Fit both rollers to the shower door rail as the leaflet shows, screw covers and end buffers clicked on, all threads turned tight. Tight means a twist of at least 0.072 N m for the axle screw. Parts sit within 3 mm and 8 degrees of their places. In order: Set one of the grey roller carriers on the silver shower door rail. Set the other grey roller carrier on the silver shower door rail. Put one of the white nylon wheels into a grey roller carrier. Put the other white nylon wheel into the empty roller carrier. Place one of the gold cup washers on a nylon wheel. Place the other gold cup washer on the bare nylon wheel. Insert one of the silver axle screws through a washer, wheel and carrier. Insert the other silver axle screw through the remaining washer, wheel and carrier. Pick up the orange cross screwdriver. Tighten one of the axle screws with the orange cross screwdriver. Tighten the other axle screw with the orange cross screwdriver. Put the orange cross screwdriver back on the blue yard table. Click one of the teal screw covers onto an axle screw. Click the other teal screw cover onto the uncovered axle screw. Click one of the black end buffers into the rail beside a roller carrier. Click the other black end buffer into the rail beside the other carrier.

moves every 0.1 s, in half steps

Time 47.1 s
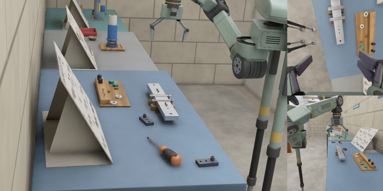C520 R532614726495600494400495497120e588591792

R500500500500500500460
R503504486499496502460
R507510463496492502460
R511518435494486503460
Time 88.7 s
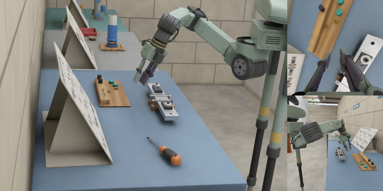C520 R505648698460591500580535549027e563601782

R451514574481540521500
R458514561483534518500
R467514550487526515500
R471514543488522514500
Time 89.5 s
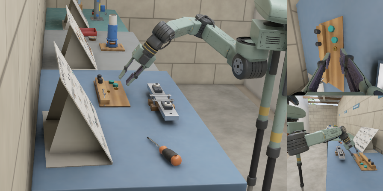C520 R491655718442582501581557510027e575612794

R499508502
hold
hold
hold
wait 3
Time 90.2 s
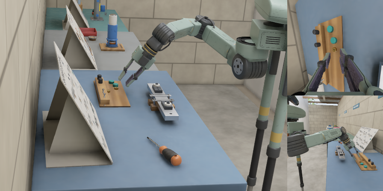C520 R491656718442582501581557509027e575613795

R493502501501500489500
R486506501500500475500
R480508503498500462500
R477510503500500456500
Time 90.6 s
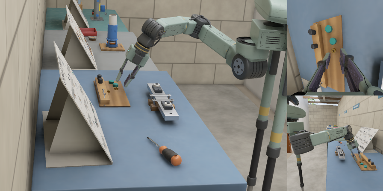C520 R488657719460591500591540509027e569611791

R477508503500500456500
R481508501498500462500
R486506501499500469500
R487506502500500475500
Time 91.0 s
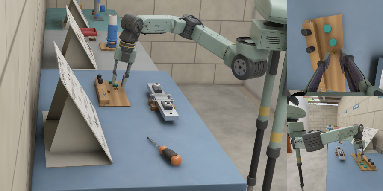C520 R484659719486599500599514509027e559611782

R490506501502500480500
R490508501501500482500
R492512502499500486500
R493514501500500488500
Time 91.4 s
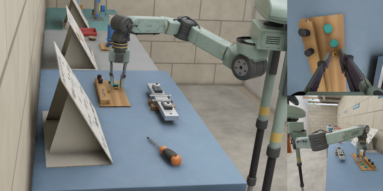C520 R482661720498600500600502509027e553611777

R497518501
R498518499
R500512500500500500500
R500504500
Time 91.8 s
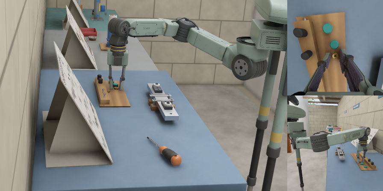C520 R482664719500600500600500509027e552613776

hold
hold
hold
R500500500500500500473
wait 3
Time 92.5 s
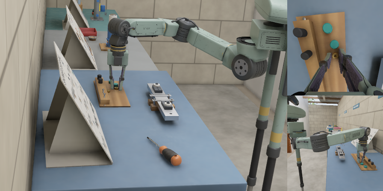C520 R482664719500600500600500509017e552613776

hold
hold
hold
hold
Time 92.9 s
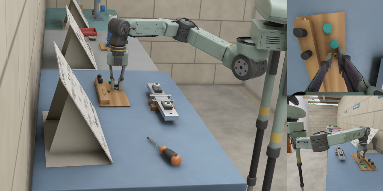C520 R482664719500600500600500509016e552613776

R503490499500498500500
R507474499500494500500
R522462494500484500500
R543458485500466500500
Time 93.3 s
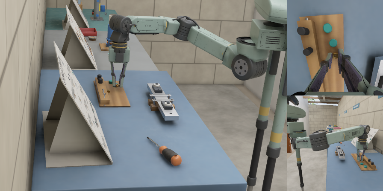C520 R484659719500600500599500514015e553611777

R563460478500450500500
R577462474500440500500
R580470472501436498500e519502520
R585474472501434498500e522486515
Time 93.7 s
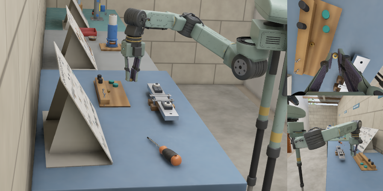C520 R499651714499600500585501553015e558608781

R579478474499436497500e529472514
R573482477499444497500
R562486480499452497500
R551492483499458497500
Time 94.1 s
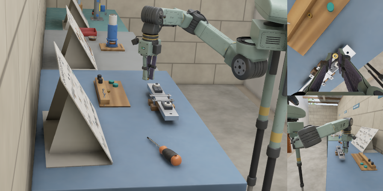C520 R513648709499600500559500581015e563605784

R541496484499466497500
R536500488501472498500
R528504491500478500500
R517510494500486500500
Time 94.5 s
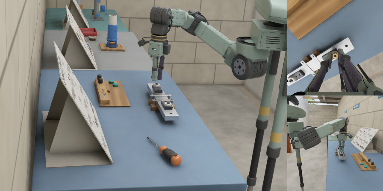C520 R522647707500600500538500593015e563606785

R509510496498492499500
hold
hold
hold
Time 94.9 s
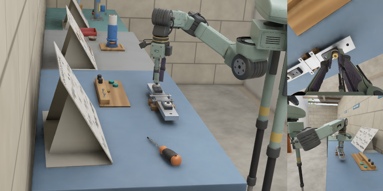C520 R524648706500600499533501594015e563608785

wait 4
R500502500
R500504500
R498506499
R498508499
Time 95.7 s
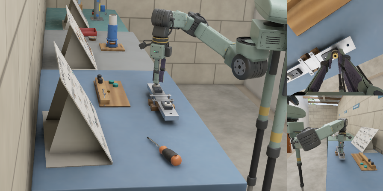C520 R524649706500600499533501594015e563608785

R500508500
R502508501
R500506500
hold
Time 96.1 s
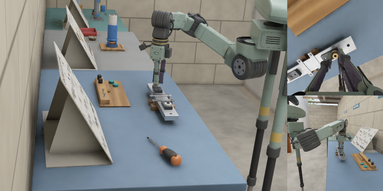C520 R524650706500600499533501594015e563609785

hold
R500502500500500500510
hold
hold
hold
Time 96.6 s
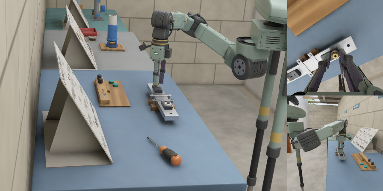C520 R524651706500600500533500594026e563609785

hold
hold
R498492499
R497480501502496501500
R490474501502486505500e505478496
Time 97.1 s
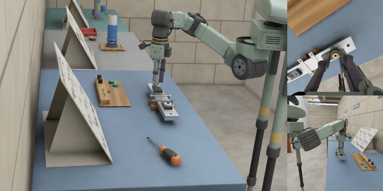C520 R523649706500600500532500595026e563607785

R480480503500472509500e511472497
R470486504502458513500e508486502
R460492505504446518500
R455498507504438521503
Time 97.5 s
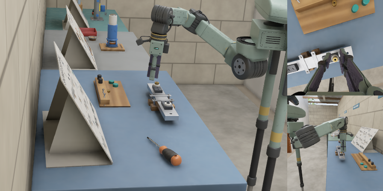C520 R518646706491600500504501600026e564605785

R452502507508434523500
R452506507512432523500
R453508506515434522500
R453508506515436522500
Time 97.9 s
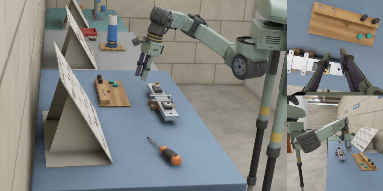C520 R507646708475597499457490590029e563610786

R452508507518436524500
R452508507521436523500
R453510506524438523500
R455512507525442521500
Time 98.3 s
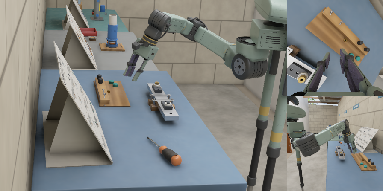C520 R497648709460592498425469558029e563614788

R459512507525446521500
R465510505523454520500
R470510504521464516500
R476508502518470513500
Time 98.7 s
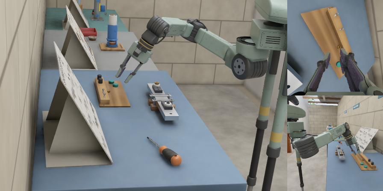C520 R489651710449586498416451523029e564616789

R480510503515474511500
R482510504513476510500
R480514503513478510500
R485516503511484509500
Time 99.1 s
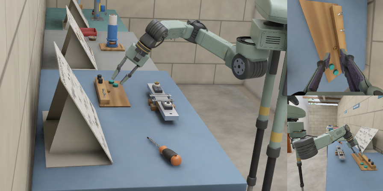C520 R485653711444583497417444504029e565617790

R490518501509490505500
R497516501503494502500
hold
hold
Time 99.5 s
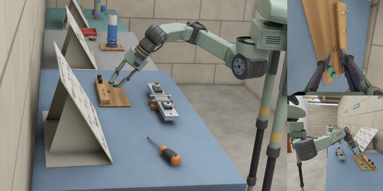C520 R484656711442581497419441495029e565619790

hold
hold
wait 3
R496500500494496490471e493512496
R492502498488490477500
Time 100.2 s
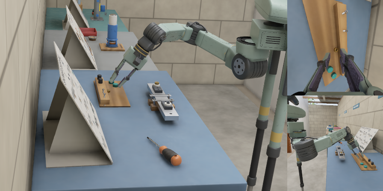C520 R483656711444583495418444496029e565620790

R488502493480484466500
R486502492473480459500
R486500492468478454500
R487502495471478458500
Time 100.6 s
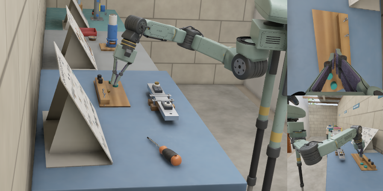C520 R480656710476592470405472491000e560625787

R488502493474482465500
R490504494477486471500
R493502496482490478500
R494502499487492483500
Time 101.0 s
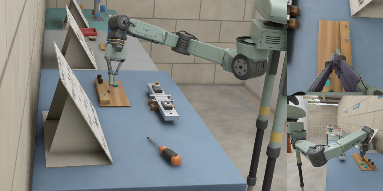C520 R478657709497589455402489484000e554630782

R495502497487492486500
R495502497487492486500
R494504499489494487500
R495506497488494489500
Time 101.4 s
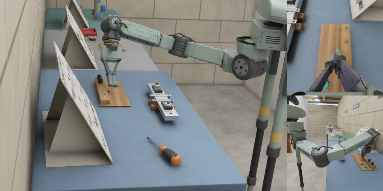C520 R477657708509584447402497479000e550633778

R497508498492494491500
R498510499496498495500
R501508498
R500504500498500499500
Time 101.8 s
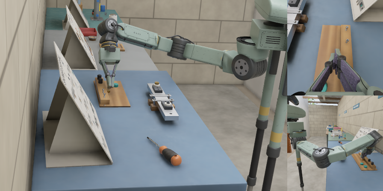C520 R477659708513582444403500478000e549635776

hold
hold
hold
R500502500
R500506500
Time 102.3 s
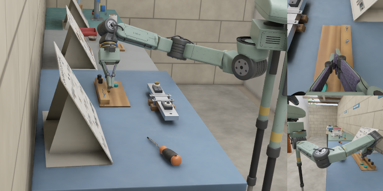C520 R477659708513582444403500477000e549635776

R499508502
R499508502
R500508500
R500510500
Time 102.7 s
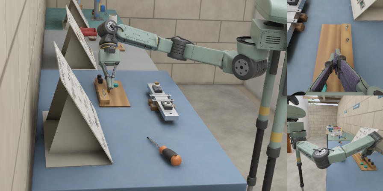C520 R477660708513582444403500477000e549636776

R500500500
hold
hold
hold
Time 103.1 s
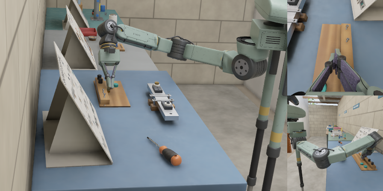C520 R477660708513582444403500477000e549636776

hold
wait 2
R503502499
R512502502
R523502504
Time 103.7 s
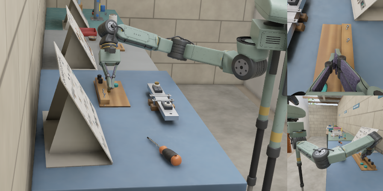C520 R478660708513582444403500477000e549636777

R528502504
R526502503
R515502502
hold
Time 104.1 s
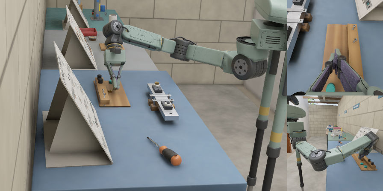C520 R483661709513582444403500477000e553638780

hold
hold
R500490500
R502482501503504499500
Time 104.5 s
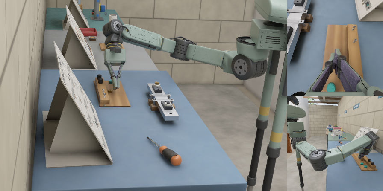C520 R483659709513582444403500477000e553637780

R502482501507512499500
R502490501511522497500
R503494502515536494500
R506496501516548495528
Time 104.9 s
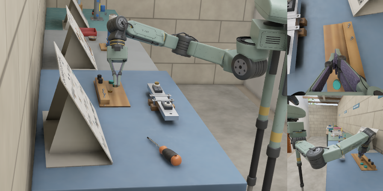C520 R483657709504586450400504498000e554633782

R508498502518554496500
R508500502517558498500
R505500503514562499500
R507500504511562501500
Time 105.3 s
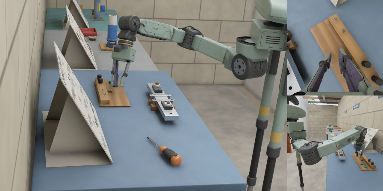C520 R485657710486592463409503541026e561625787

R508502502507562504500
R508502502506562506500
R507502504502564508500
R506502501499562511500
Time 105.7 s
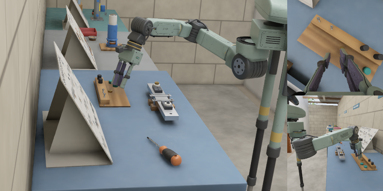C520 R486658710470592475432497573028e566617790

R508504502497562514500
R508504502495560513500e514476503
R505502503492552514500
R505502503491548516500
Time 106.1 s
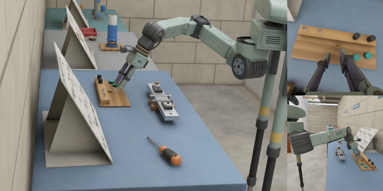C520 R488658711451586490473496596028e570611791

R506502501492540514500
R504500500491530511500
R502500501493522508500
R502502501497514505500
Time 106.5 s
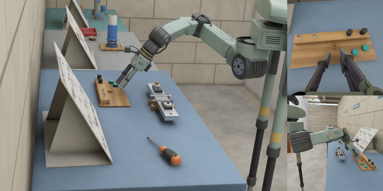C520 R488658711443582496493500600028e570610791

R500500500498508503500
R500500500
hold
hold
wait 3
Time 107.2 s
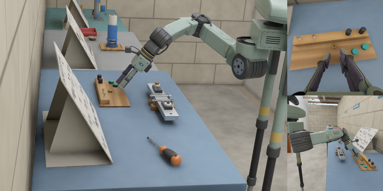C520 R489659711442581497495500600028e570610791

R494500499500500488500
R485502498500502475500
R477502496500506463500
R474504497500508456500
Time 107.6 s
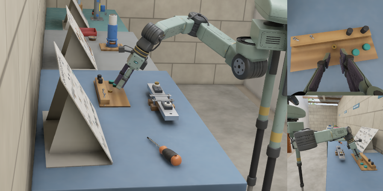C520 R486659711456590498498501600028e564608786

R475502495500506456500
R480502495499506461500
R484502496499504469500
R487502499500504475500
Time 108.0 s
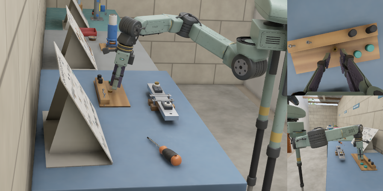C520 R482659710481598499502502600028e553608776

R488504500502504480500
R489506499501502482500
R490508497502502485500
R492512498502502488500
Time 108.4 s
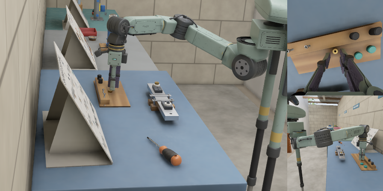C520 R479660710496600499504501600028e548609770

R496516500501502494500
R499518502
R500514500
hold
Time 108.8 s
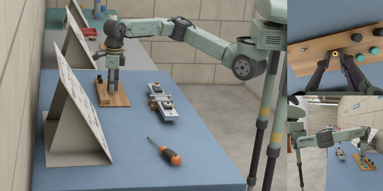C520 R478664710500600500505500600028e546610769

hold
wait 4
R499500502
R499500502500500500472
hold
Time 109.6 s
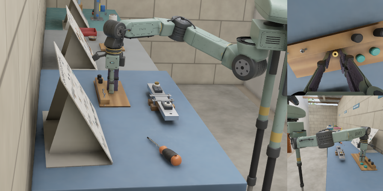C520 R478664710500600500505500600028e546610769

hold
hold
hold
hold
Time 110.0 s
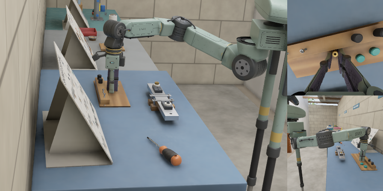C520 R478664710500600500505500600017e546610769

hold
hold
R500496500
R500480500
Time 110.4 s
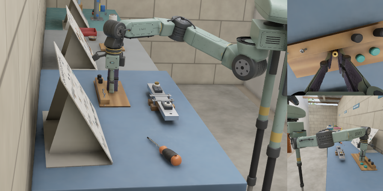C520 R478664710500600500505500600017e546610769

R505464496
R522456478
R543458457
R562464439
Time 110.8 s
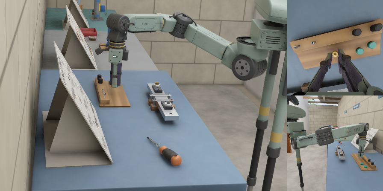C520 R483656705499600500505500600017e547606768

R578468423
R585474415
R584480417
R587484416
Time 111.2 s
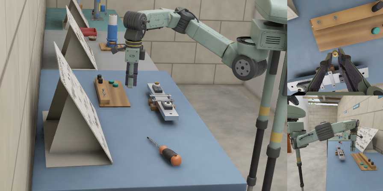C520 R500650689499600501505499600017e548600765

R588484414
R585486415e482488462
R579490421e471510458
R573492429e471514458
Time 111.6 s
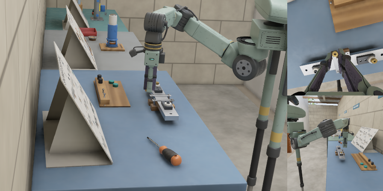C520 R518647671499600501505500600017e544597757

R563494437
R553496447
R543500457
R537502463
